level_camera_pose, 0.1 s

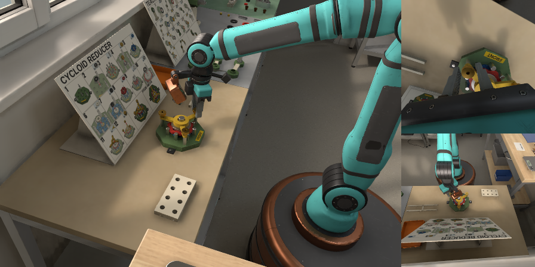R 51 658 897, 0 100 1, 32 1 -95, 32. Camera 1465, 6 64 76, 100 -10 0
R513665474500600501532501405032

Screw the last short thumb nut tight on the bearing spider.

R512665474500600500582500443032
